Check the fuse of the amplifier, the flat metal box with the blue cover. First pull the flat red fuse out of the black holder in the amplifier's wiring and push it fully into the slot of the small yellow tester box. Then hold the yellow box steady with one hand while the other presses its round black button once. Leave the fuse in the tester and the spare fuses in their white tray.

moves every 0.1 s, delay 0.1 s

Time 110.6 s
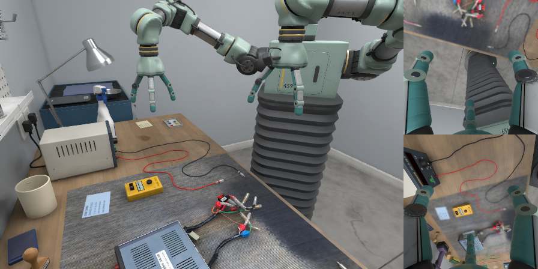C524 R458556443500600500594500467142t500418647i571541647m429541647e474483511 L555544401500600500406500533142t500582647i571459647m429459647e625493396

R502498501 L502499501
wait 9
R501499501
R500499502
R497498505499499500500
R494498508498499500500
R491498511497499499500
R488499514496498499500
R486501517496497498500e497508516
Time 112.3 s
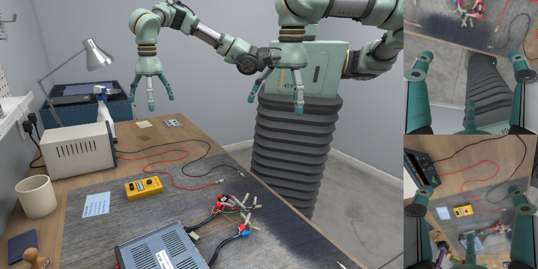C524 R456556445501600498595499468142t500418647i571541647m429541647e473485514 L555544401500600500406500533142t500582647i571459647m429459647e625493396

R484502519495497498500e497510519
R483504521494496498500e496513521
R482507522493495498500e495518524
R482510523492494497500e494522525
R484514523492492497500
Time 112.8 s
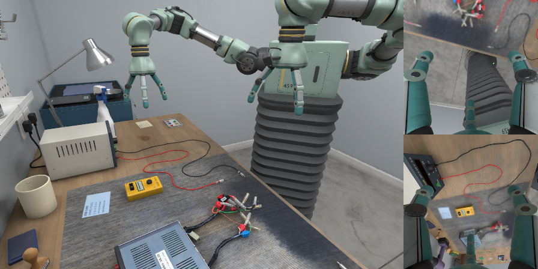C524 R449557452504599490596494473142t500418647i571541647m429541647e471490524 L555544401500600500406500533142t500582647i571459647m429459647e625493396

R486518521491491496500
R488523518491489496500
R491527514490488496500
R494531510489486496500e493541515
R498534504488484497500e493545512
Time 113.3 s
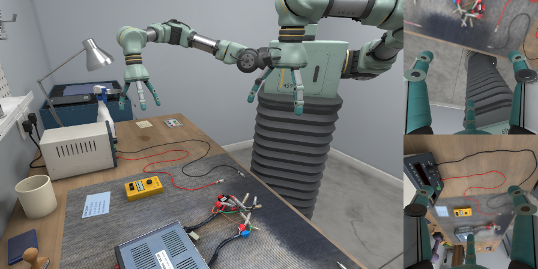C524 R443566459512597479598485488142t500418647i571541647m429541647e469502534 L555544402500600500406500533142t500582647i571459647m429459647e625493395

R503537497487481497500e492548505
R508539489487479498500e492548498
R512540481487477499500e491549490
R515541475488475501500
R518540469488472503500e492550478
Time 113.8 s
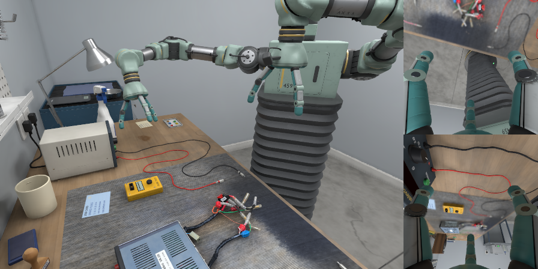C524 R443580458523592467597481514142t500418647i571541647m429541647e466520537 L555544402500600500406500533142t500582647i571459647m429459647e625493395

R520540465489469507500e493546471
R522538461489466510500e494539465
R522536459490463513500e495531460
R521533458492460516500e496524455
R519530457493458519500e497519451
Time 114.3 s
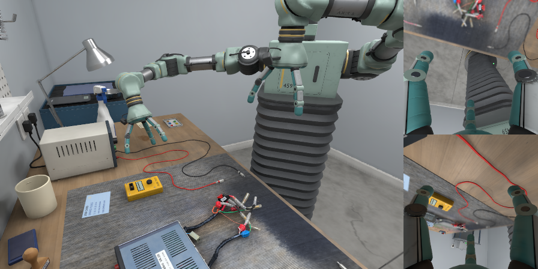C524 R451599442532588465579495561142t500418647i571541647m429541647e463538526 L555544401500600500406500533142t500582647i571459647m429459647e625493395

R518525457494457522500e498513449
R515519457495456523500e500506449
R512512458496456524500e501499448
R508506459496457525500e502494449
R505501460497458525500e504491453
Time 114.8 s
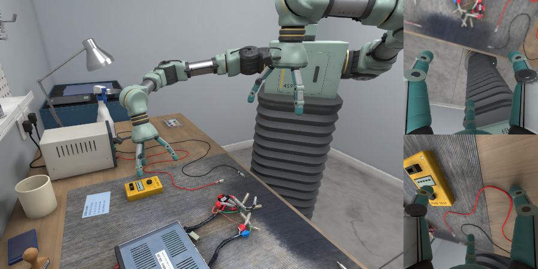C524 R457610424523594476527518595142t500418647i572543646m429541647e463542506 L555544401500600500406500533142t500582647i571459647m429459647e625493396

R501495462498459525500i499498501e505486455
R499489465500461524500e506482457
R496486470501464524500e506480460
R494484474503468523500e508480465
R492483478504471522500e508480469
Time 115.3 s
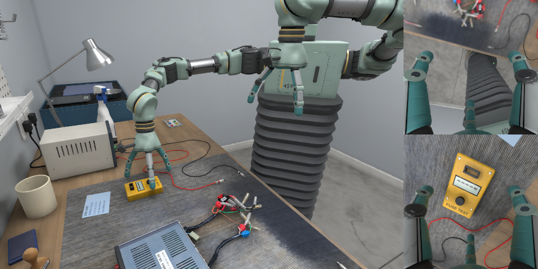C524 R457609408502598482463518591142t500418647i571541647m429541647e465536488 L555544401500600500406500533142t500582647i571459647m429459647e625493396

R491483482504474520500e507479472
R491485486505477518500
R491485488505480516500i500501500
R492484490505483514500
R493487493504487512500e506489485
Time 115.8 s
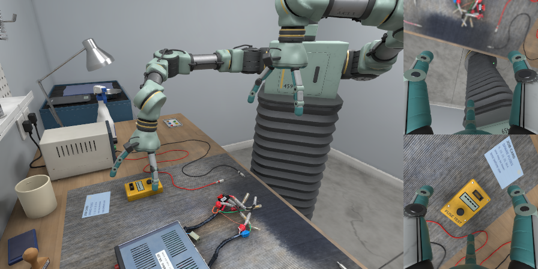C524 R452603400480597484429497571142t500418647i571541647m429541647e467528479 L555544401500600500406500533142t500582647i571459647m429459647e625493396

R494488495503490509500e505491487
R496491496502492507500e504493490
R498494498e503497493
R500496500501498503500
hold
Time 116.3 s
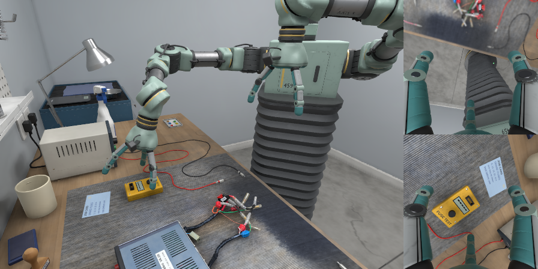C524 R449599398470594484420484559142t500418647i571541647m429541647e469523475 L555544401500600500406500533142t500582647i571459647m429459647e625492396

hold
R502498501500500500500
hold
hold
R501506501t500509500i493495500m507496500
R501515501t500512500i490494500m510494500
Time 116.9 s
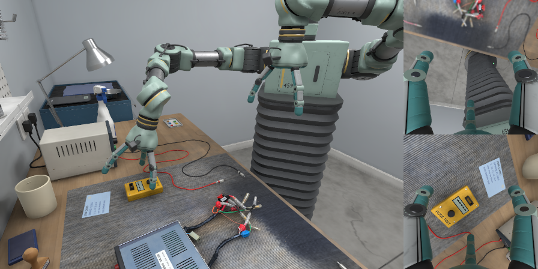C524 R449599398469594485420483558142t500418647i571541647m429541647e469523475 L555544401500600500406500533142t500582647i571459647m429459647e625492396

R501522501t500511500m510494500
R501523500t500508499i492495499m509495499
R501524501t500506500i491495500m509495500
R501522501t500505500i491495500m509495500
R501516502501500500500t500506500i490494500m510494500
